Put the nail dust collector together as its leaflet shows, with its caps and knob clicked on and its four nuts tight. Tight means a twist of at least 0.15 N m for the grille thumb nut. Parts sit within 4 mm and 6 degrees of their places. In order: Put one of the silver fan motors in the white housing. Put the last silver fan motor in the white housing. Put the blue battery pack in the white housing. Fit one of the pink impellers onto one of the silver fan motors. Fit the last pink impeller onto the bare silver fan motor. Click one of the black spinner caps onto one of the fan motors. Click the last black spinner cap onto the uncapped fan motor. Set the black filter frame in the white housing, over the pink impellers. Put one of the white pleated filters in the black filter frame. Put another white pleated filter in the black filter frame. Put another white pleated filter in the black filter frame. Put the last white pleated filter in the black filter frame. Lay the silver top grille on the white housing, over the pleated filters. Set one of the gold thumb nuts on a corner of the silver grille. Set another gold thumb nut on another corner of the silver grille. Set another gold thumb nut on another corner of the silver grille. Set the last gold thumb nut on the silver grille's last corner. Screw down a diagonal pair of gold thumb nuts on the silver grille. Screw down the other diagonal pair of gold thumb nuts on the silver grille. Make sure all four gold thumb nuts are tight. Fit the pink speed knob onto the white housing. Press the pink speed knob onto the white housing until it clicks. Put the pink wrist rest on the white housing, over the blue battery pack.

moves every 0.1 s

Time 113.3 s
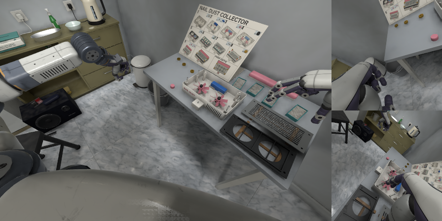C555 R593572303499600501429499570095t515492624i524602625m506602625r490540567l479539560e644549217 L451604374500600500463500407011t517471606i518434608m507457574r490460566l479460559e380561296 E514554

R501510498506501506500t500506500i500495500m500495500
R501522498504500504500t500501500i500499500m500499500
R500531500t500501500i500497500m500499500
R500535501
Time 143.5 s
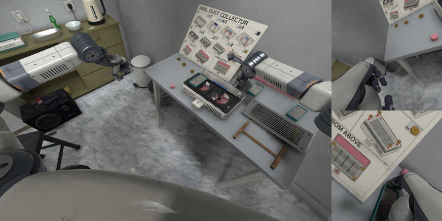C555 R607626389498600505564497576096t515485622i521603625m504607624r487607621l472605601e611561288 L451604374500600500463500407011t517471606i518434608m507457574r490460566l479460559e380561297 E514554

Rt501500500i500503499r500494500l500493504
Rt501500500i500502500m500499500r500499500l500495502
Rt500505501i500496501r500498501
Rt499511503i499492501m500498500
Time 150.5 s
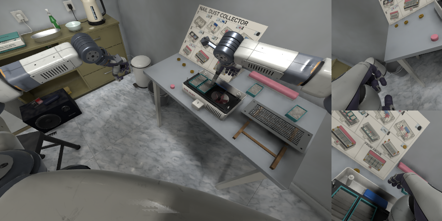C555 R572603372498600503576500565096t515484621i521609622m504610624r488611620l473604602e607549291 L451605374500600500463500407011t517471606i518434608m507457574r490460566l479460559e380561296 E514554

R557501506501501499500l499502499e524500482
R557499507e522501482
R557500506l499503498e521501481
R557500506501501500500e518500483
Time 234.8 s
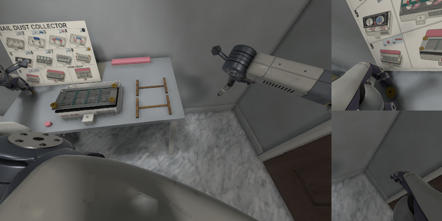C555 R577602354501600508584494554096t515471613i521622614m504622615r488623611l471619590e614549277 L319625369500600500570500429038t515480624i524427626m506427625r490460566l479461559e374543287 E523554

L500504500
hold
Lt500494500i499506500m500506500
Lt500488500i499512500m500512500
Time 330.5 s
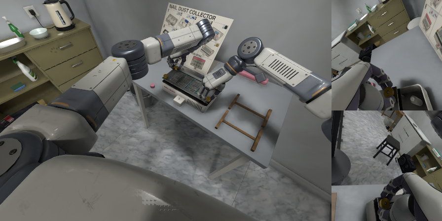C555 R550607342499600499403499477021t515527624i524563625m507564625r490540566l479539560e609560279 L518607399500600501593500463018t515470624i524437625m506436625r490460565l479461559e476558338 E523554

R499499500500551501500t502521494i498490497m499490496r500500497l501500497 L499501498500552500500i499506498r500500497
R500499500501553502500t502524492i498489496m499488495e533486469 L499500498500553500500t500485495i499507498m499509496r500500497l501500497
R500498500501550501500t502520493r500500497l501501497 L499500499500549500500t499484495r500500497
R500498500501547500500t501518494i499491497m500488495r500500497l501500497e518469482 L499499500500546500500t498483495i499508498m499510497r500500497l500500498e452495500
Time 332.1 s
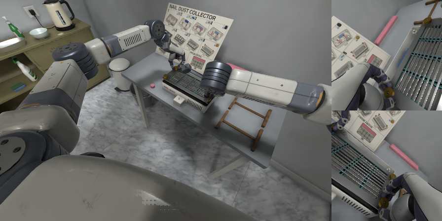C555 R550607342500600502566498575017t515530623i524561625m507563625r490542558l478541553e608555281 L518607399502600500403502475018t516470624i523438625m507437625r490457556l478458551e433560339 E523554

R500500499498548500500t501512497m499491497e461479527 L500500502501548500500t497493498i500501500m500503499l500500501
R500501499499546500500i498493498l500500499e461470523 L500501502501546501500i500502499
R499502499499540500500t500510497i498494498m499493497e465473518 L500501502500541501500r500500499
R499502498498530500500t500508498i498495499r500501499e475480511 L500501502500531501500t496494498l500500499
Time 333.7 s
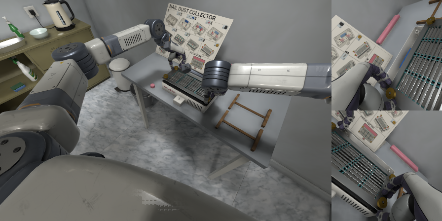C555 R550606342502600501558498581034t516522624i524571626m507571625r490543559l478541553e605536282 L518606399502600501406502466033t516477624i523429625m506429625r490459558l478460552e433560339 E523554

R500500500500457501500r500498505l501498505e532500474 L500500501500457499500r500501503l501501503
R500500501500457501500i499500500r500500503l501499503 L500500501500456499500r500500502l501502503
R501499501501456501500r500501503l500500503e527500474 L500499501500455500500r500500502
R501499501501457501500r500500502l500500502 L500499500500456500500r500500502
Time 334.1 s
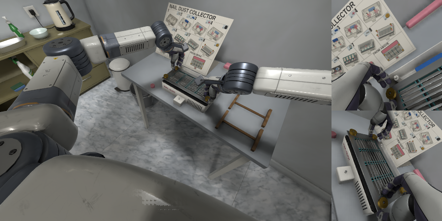C555 R550606342500600502496498600035t515522624i523572626m507571626r490541565l478540558e617536272 L517606400502600502447502415035t516478624i524429625m506429625r490459563l479462557e430556338 E523554

R501500501501458501500 L501499500500458500500r500500502l500500501
R500501501500459501500r500499501 L500501499499459500500r500500502l500499501
R500500501500461501500 L500502500499460501500r500500502
R500500501500463501500l501499501 L500502500499463501500l500499501
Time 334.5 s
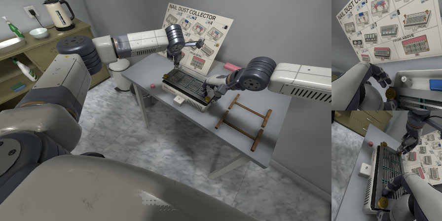C555 R550606342499600501445498583035t515522624i523572626m507571626r490540566l478540559e622537267 L518606399501600502498502400035t516478624i524429625m506429625r490459565l479461558e438556340 E523554

R500500501501464501500 L500502499499464501500
R500501501500464500500e502540503 L500502499498464501500l500500501
R499501500500460500500e496553508 L501502499498460500500
R500502499500455500500t500502500i500496500m500497500e487556514 L501503500499456500500t499498500i500502500m500502500
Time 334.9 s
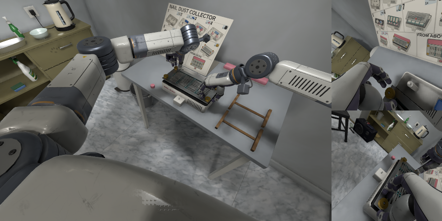C555 R550606343499600501415499552034t515522624i523572626m507571626r490540566l479539560e622550268 L518606399500600501541501409035t516478624i524429625m506429625r490460566l478461559e451557342 E523554

R501503500500449500500t500505500i500494500m500494500 L501503500499450501500t499496500i500504500m500505500
R501502500500445499500i500494500 L501501500499445500500i500504500
R500502501500448499500t500504500i500494500m500494500 L501501500499447500500t500496500i500504500m500505500
R500501501500455498500t500504500 L500502500499455500500t500496500i500504500m500505500
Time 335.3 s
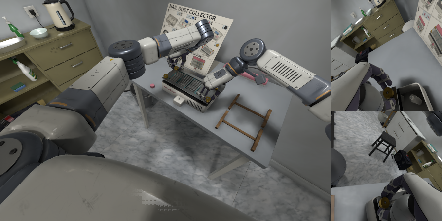C555 R550607342498600500401498485023t515527624i523565626m507565626r490540566l479539560e611561278 L518607399501600501590500456026t515474624i524433625m506434625r490460566l478461559e473558339 E523554

R500501501500469498500t500504500i500497499m500499499 L500502499499469501500i500504500
R501501500500484498500t499500500m500499500e486494511 L501501499499484500500t500496500i500504500m500501499
R501501500t500507498i500494498m499495498r500501499l500500499 Lt501500500i500499500m499504498
Rt500515495i499491498m499491497r500500497l500500497 Lt502488497i499504499m499510496r500500499l501499499
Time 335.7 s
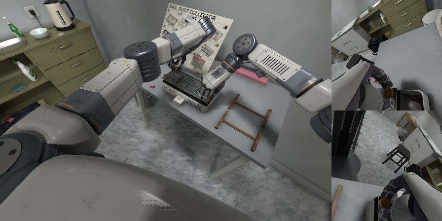C555 R550607342500600500409500458018t516530624i524562625m506563625r490540565l479539559e604560283 L518607400500600500599500484022t514471624i524436625m507431626r490460566l478461559e486557335 E523554

R500501501500500500500t501521492i498488496m499488495l501500497 Lt503476491i498510496m499517493r500500497l501500497
Rt501520493r500500497 Lt504469487i498514495m499521491l501500497
R500500501500507500500r500500497l501501497 L501501499500507500500t503474489i499510496m498520492r500500497l501500497
R500500500500519500500t500518494 L501500498500519500500r500500497l501500497e468501512
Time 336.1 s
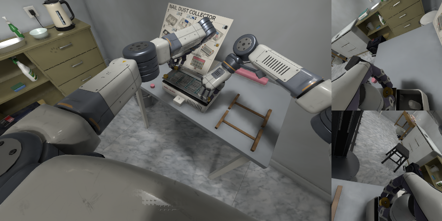C555 R550607342500600500408500460016t516531624i523562625m506563625r490540562l479539556e605560283 L518607400500600500598500481016t515467623i523440624m508432626r490460563l479461556e485557335 E523554

R500500500500533500500t500517495i499490497m500490496r500500497l500500498 L500500498500533500500t503476491
R500500500501543500500t500516495r500500497l500500498e534499472 L499500498499543500500t503478491i498509497r500500497l500500498
R501500501501546500500i499491498l500500498 L499500498499546500500t501479492m499516493l500500498
R501500501501542500500t501515495i498493498m500491497r500501498l500501498 L499501499499541499500t499486495i499505498m500509496r500499497l500500498
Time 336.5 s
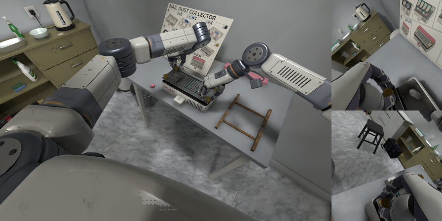C555 R550607342500600500400500509016t515531624i524560625m506563625r490540559l479540553e616560274 L518607399499600501577501436014t518467623i523440624m505437625r490460559l479461553e466558341 E523554

R501501501500531500500t501513496r500501498 L499501499499530499500t496489497i500505499m501506498l500499498e466498504
R502501501500516500500t501512496i499494498m500493497l500501499 L499500499499516500500
Rt501511497r499501499l500501499 L499501500t496487495r499499498
Rt502510497i499495498 L499501500t496487496l500499499
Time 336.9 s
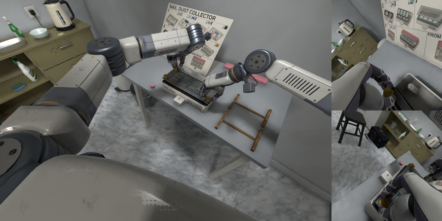C555 R550607342500600500406500535016t515531624i524561625m507563625r490541557l478541551e620558270 L518607399500600500557500418015t517468624i524440625m507436626r490459557l479460551e458557342 E523554

Rr500502499l500501499 Lt496489496i499504498m499506497r499499499
R501501501500503500500t502511497i498494498m499492497 L498501500500503500500
R501500501501513500500t501512496i499493498m499491497 L498501500500513500500
R501500501501525500500t501514496i499492498e510487490 L498500499500525500500t497485495i499505499m500508497r500499500l500499500
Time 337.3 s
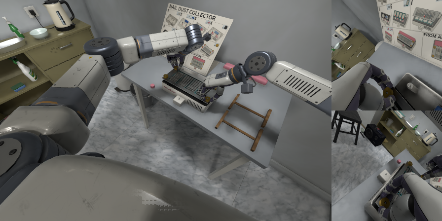C555 R550607342499600500411499545016t515531624i524561625m506563625r490543556l478542551e620558269 L518607399500600501548500412015t516468623i523440624m506436625r490458556l478459551e455557342 E523554

R501500501501535500500 L497500499500535500500t497483494i499506498m500509496e464496500
R501500501500540500500 L497500500500539500500t498481493i499507498m500510496
R502500500500540500500t501513496i498493498 L497500501500540500500t497482494
R502501500500537499500 L498500501500538500500t496483494i499506498m500509496
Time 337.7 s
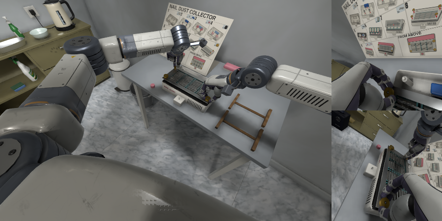C555 R550606342499600500439499579016t515531624i524561625m506563625r490543556l478542551e624550266 L518607399500600500506500400016t517468623i524440624m506436626r490457556l478458551e442556341 E523554

R502501500500528499500t501511497i498494498m500492497e499510501 L499501501500529500500e480502497
R502501500500516500500t501510497m500493497 L499501501500516500500
Rt502509498m500492497 Lt494483494m501508497
Rm499493497
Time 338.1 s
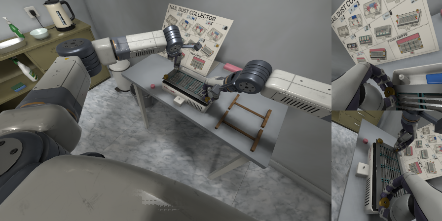C555 R550607342499600501460499592017t515531624i524561625m507563625r490543556l478542551e624554266 L518608399500600500482500402016t518469624i524439624m505437625r490457556l478458551e437558340 E523554

Rm499492497
R502501500499503499500 L500501501500503500500t493483494
R502500500500513500500 L500501501500510500500
R502500500501526500500 L500501502500518499500
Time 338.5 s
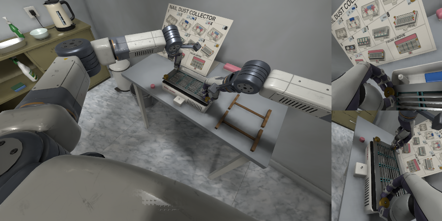C555 R550607342500600500466500594017t516531624i524562625m506563625r490543556l478542551e623554267 L518608399500600500478500403016t517469624i524439624m505438625r490457556l478458551e436558340 E523554

R502500500501539500500 L499501502500522499500t493482494
R501500500500546499500e479500523 L498501502500521500500t495483494i499505499m501506498
R501501500499545500500 L498501502500514500500
R501501500499537500500 L498501502500507500500t497484495i499504499
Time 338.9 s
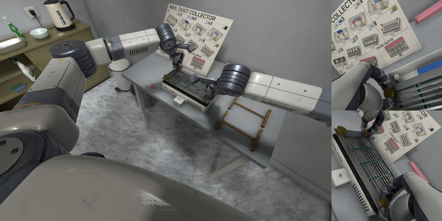C555 R550607342499600501525500597017t516531624i524561625m506564626r490543556l478542551e617555274 L518607399500600500453500412016t512470624i524441624m507437625r490457556l478458551e433558339 E523554

R502501499499523500500 Lt498485495m500505498
R502501499499510499500 Li499503499m500504499
Rt501508497i499494498m500493497 Lt498486496i499502499
Rt501508498 Lt498487496
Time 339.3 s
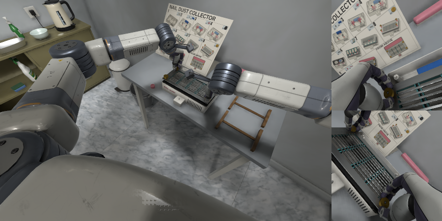C555 R550607343500600500538500592017t515531624i524561625m507564625r490543556l478542551e613556277 L518607399501600500452500412016t512470624i523441624m507437625r490457556l478458551e432558339 E523554

Rm500492497
Rt501510497
R501501499500493500500t501505499i499497499m499496499 L498501502500495500500t499493498i500501499m500502499
R501500499501481500500t500500499i499500500m499500500e513495489 L498500502500486500500t500499500i500501500m500501500e504497501
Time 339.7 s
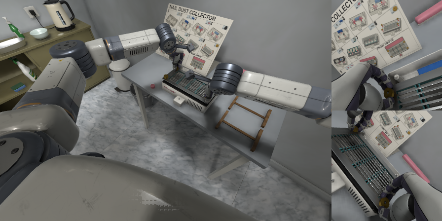C555 R550607343500600500532500595017t516530624i524561625m507564625r490543556l478542551e613555277 L518607399501600500456500410017t512470624i524440624m507436625r490457556l478458551e432558339 E523554

R501499499501467500500t500498500i500502500m500502500 L498500501501476501500t500502500i500498500m500498500
R502499499501456500500t499496500i500504500m501505500 L498500501500468501500t500504500i500496500m500496500
R501499500501451501500t499492501i500509500m501508500r500499502l500499501 L499501500500467500500t501507500i500491500m500492500r500501502l500501501
R500499500501453501500t499494501i500509500m500506500r500497503l501498505e517492481 L500501500500473500500t502507500i500490501r500501504l501503503e521498504
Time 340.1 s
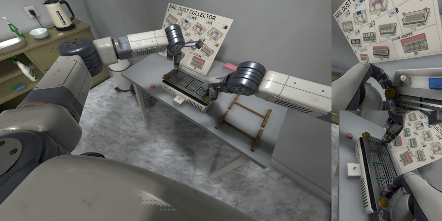C555 R550607342500600501476499597030t515524624i524569626m507570625r490542557l478541551e621554268 L517607399501600500496500400029t513476624i524433624m507430625r490458557l478459551e438557340 E523554

R500500500500456501500t500496500r500498506l500499504 L500501500500480501500t503495500i500501501m499505500r500502510l501503509
R500500500499460500500i500502500m499501500r500499504l501498504 L500501500500488501500i500509501m499511500
R500501500499465500500t500507500i500493500m499495500r500500507l500499505 L501501500500496500500t502495500i500501500m499501499r500501505l500500505
R500501501500478500500t500506500i500489500e500502500 L500501501500508500500t503484496i499503498m500502497r500500499l500499499
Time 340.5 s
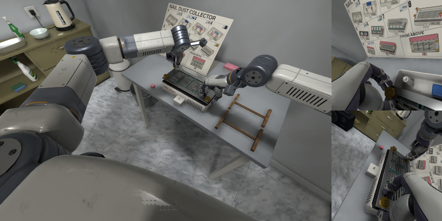C555 R550607342500600500431500573029t515525624i524569626m506569626r491540564l479539558e624552266 L517607399500600500509500400027t512476625i524434626m506435625r490460566l478461560e442557341 E523554

R500501501500492501500i500494500m500495500l500500503 L500501501500519500500t505471490i498509496m500507495r500500497l501500497
R500501501500510501500t500504500i500494500m500495500 L499501501500529500500t506464485i498513495m500512494r500500497l501499497
R500501500500525501500t500503499i499497499m500498499 L500501502501534500500t505471487r500500497l501499497
R500501500500537500500t501513496i499492497m500494497r500500498l500500498e500507500 L500500502500533499500t504470487i498514495m499512495r500500497e485502498
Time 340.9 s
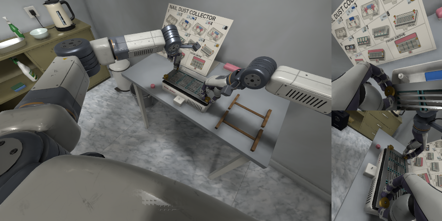C555 R550607342499600500445500583020t515530624i524563626m506565625r490540566l479539559e624552266 L517608399500600500472500404016t515468623i523437624m506438622r490460562l479460556e436557340 E523554

R500501501501543500500t503522492i498489496m500490495r500500497l501500497e495520505 L501500502500528499500m499512496r500500497l500500498
R501500502500542500500t502523492i498487496m499487495 L501500502500518499500r500500497l500500498
R502500501500537499500t503518494i498491497m499489496r500500497l501501497 Lm500510496l500500498
R502500501499525499500r500500497 Lr500499497l500499498
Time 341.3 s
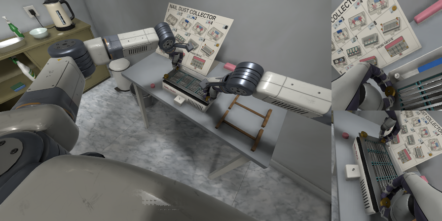C555 R550607342500600500489500599015t513533623i524560625m506565625r491540563l479539556e621556269 L517607399500600500453500412015t515468623i523437624m506440623r490460559l479460553e432558339 E523554

Rt505514495i499494498m500490496l500500498
Rt504515495r500500497l500500498
R502501500500501500500t504516494i499493497m499489495l500500498 Lt503470487r500499499l500499499
Rr499500497l500501498
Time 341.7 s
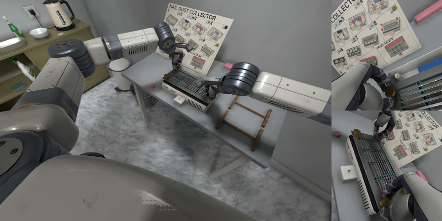C555 R550607342500600500500500600015t514533623i524560624m506565625r491540559l479540553e620557271 L517607399500600500453500412015t514468623i523437624m506440623r490458557l478459552e432558339 E523554

Rm499489496r499501498l500501498
Rt504517494m500489496r500501498 Lt502470487r500499499
R501500500499504500500t504519493i498491497m500488495l500501499
R501500500500514500500r500501499
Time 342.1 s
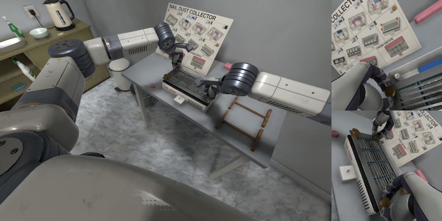C555 R550607342500600500502500600015t515533623i524561624m507565625r490541557l479541551e619557271 L517607399500600500453500412015t514468623i523437624m506440623r490458556l478458551e431558339 E523554

R501500500500523500500
R501500500500528500500i498492497r499501499
R502500500499526500500
R502500499499516500500t507518494i498494498r500501499
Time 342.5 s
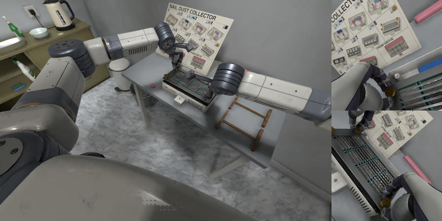C555 R550607342500600501536500593015t511533623i524559624m507567625r490542556l478541551e614558276 L517607399501600500453500412015t513468623i523437624m506440623r490457556l478458551e432558339 E523554

hold
Rt509517494r500501499
hold
Rt507513495i498494498m499488495 Lt503475490i499512496m500508496
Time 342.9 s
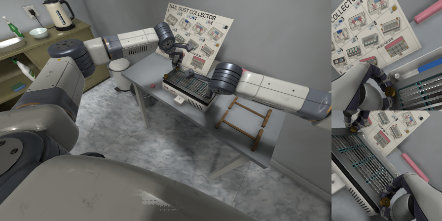C555 R550607342500600501538500592015t513533623i524561624m506566625r490543556l478541551e613558277 L517607399501600500453500412015t512468623i523437624m506440623r490457556l478458551e432558339 E523554

R502500500499493500500t502506498i499497499m500495498 L501500500500493500500t501489497i500505499m500504499e505496502
R504499500500483500500t499500500i500501500m500501500 L502499500501483500500t500501500i500499500m500499500
R504499500500473500500t499498500i500503500m501503500 L503499500501473500500t500503500i499497500m500497500
R503500500500466500500t499496500i500504500m500505500 L503500500500467500500t501504500i499495500m500496500
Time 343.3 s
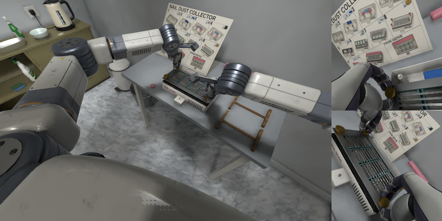C555 R550607342500600500520499598019t513531623i525563625m506567625r490543556l478541551e617558273 L517607399501600501471501404019t511471623i523436624m506437623r490457556l478458551e434557340 E523554

R502501500500466500500t500492500i500508500m500506500r500498504l500500502e517496482 L502500500499467500500t503507501i500492501m500493501r500500503l501502502
R501501500500471500500t502497501i499503500m500497500r500498510l501498508 L502501500499472501500t504503501i501499501m500499502r500502510l501503508
R500500500500481501500t502501500i499500500 L500501500500482501500t503501501i501508501
R499500500499491501500t503517496i498491499m499492498r500500504l501499504 L500501499500491501500m500505501
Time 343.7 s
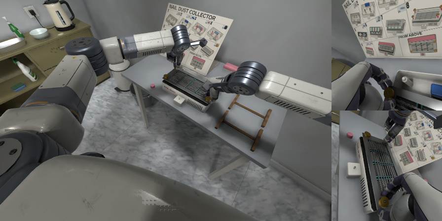C555 R551607342500600500481500598024t515528624i524567625m507567625r490540565l479539558e622557268 L518607399500600500509500400025t514475624i524436626m506435625r490460565l479461558e442557341 E523554

Rt504529490i498485496m499489495r500501498l500500498 L499501500i500505500m500504500
R499500500500499500500t504532487i498483495m499488495r500500497 Li499500499m500505500
Rr500500497 Lt500492499i499506499m500503499
Rt505530487i498482494m500489496r500500497l501501498 Li499506499r500500498l500499499
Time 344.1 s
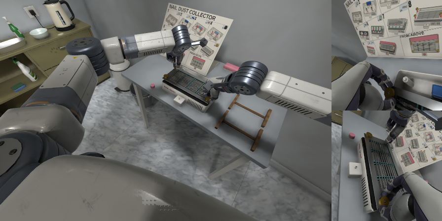C555 R551607342500600500480500598015t514533623i523564625m506563623r490541562l479540556e622557268 L518607399500600500511500401022t515474624i524437625m506437626r490459566l479461559e443557341 E523554

Rt505531486l501501498 Lt500492498i499506499m500504498l500499498
R499500500500501500500r500500497l500501498 L500502499500501500500t501492498i499507498m500506498r500500497
R499500500500508500500r500501497l500500498 L500501499500508500500t501491498i499508498l500500498e492498499
R499500500500517500500 L500501500500518500500t501490498m500506498r500500498
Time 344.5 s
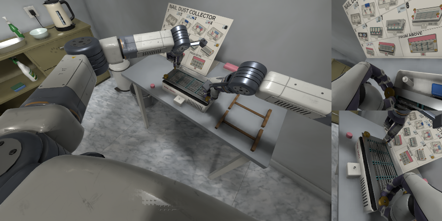C555 R551607342500600500486500599015t513534623i524564625m506563624r490541558l479541553e622557268 L518607399500600500504501400017t516471624i524440626m506438625r490459563l478460557e442557341 E523554

R499500501500527500500t506531486i497482493r500501498l500501498 L500501500500528500500t501489497i499508498m500506498
R499500501500533500500 L500501500500534500500t500487496m500507497r500499498l501499499
R499500501500533500500t510531486m499487495r499501498e481500520 L500501500500533499500t499486496i498508497e478499495
R500500500500529500500 L500502500499529499500t498485496r500499498l500499498
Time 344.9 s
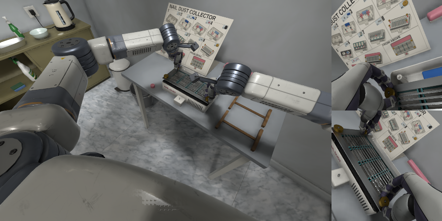C555 R551607342500600500522500598013t508535622i525562624m506564624r490542556l478542551e617558274 L518607399500600501468501405016t518470624i524440625m506439625r490459561l479460555e434557340 E523554

R500500501500519500500t515529486i496484494 L499501500499519500500t497484495i498509497m499508497
R501500501500510499500 L499501500500509500500t497484495r499500498
Rt514528487 Lt497483494i499510496l500500499
Lt496482494i499511496m500509496
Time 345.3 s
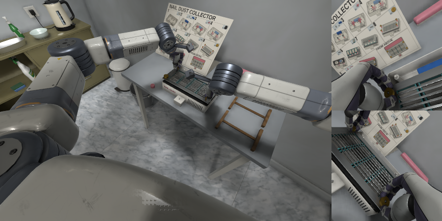C555 R550607342500600501538499592013t512535623i525562624m506564624r489543556l478542551e613558277 L518607399500600500452501412015t518469624i523440625m505439625r490458559l478459554e432557339 E523554

Lt496481493r500499499
R502500501499497500500t507517494i497491497m500492497 L499501500500497500500t497488497i499507498m500506498
R503499501500488500500t501503499i499498499m500499499 L499500500500488500500t500498500i499501500m500501500r500500501
R504499500500478500500t499498500i500502500m500502500 L499500500500478500500t500502500i499498500m500498500r500501501
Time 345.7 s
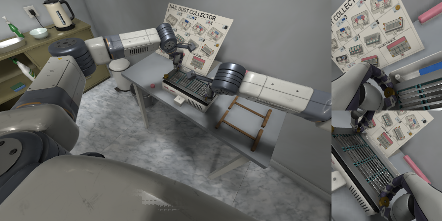C555 R550607342500600500529500596016t513533623i526562625m506565624r489543556l478542551e614558276 L518607399501600500461501408017t518470624i524439626m506437626r490458559l478459553e432557339 E523554

R503499500500470500500t499497500i500504500m500504500e521496480 L499500500500469500500t500504500i499496500m500497500
R503500500500466500500t499491500i500508500m500508500r500499501l500499501 L500501500500466501500t500508500i500490500m500492500r500500501l500500501
R501501500500468500500t501490500i500508500m500508500r501497503l500498504 L500501500499468501500t498508500i500489499m500491499r500501503l500501503
R501501500500475500500t503498501i498498501m501491501r501498510l501498508 L501501500499476500500t497495500i500500499m501505500r500501507l501502506
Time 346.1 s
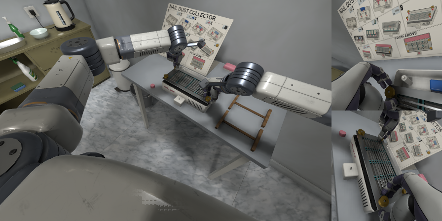C555 R551607342501600500488500599033t513524623i526571625m506573624r490540558l478540554e621557269 L517607399500600500503500400033t517477624i524429625m506429625r490459561l478460555e440557341 E523554

R500500500500486501500t503499501i498490501m501490501r500499509 L501501500500487500500t497495500i500499500m501508500
Rt501500501m500489501 Lt499496500m500500499r500500503e505497501
Rt501512498i499496498m499498498r500501501 Lt501486497i499506499m499503498r500500499l500499499
Rt502526493i498491496m499493495r500500497l500500498 Lt503474491i498514496m499509495r500500497l501500497
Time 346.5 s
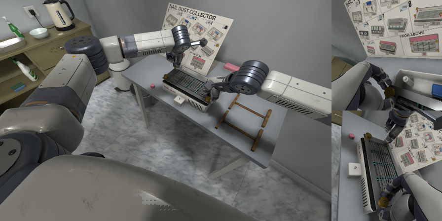C555 R551607342500600500480500598019t515530624i524565625m506563625r490540566l479539559e622557267 L518607399500600500510500401020t515470624i523434625m506436624r490460565l479461559e443556341 E523554

Rt504536485i497485493m499487492r500500497 Lt504465485i498519495m499516494r500500497l501500497
Rt504529487r500500497l501500497 Lr500500497l501499497
Rt504524490m500487494r500500497 Lm500514494r500500497l501500497
R500500501500504500500t504520492i498485495m500488495l501501498 L500501502500504500500i498514495r500500497l500500498
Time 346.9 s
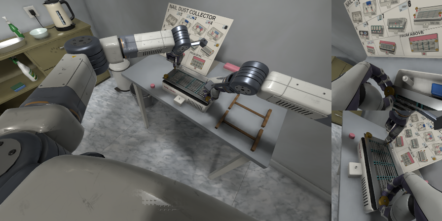C555 R551607342500600500480500598015t514534623i523565625m506563624r490540562l479540556e622557267 L518607399500600500510500401016t514468623i523437625m506438624r490460561l479461555e443556341 E523554

R500500501500512500500r500500497l500500498 L500501502500512500500t505468485r500500497l500500498
R499500500500522500500t504521492l500500498e492498510 L500500502500522500500i498514495r500499497l500499498
R499500500500531500500t505525490i498484495m500486494r500501497l500500498 L500500502501531500500
R500500500500535499500t507528488i497483494m500484493l500501498 L501500501501535499500
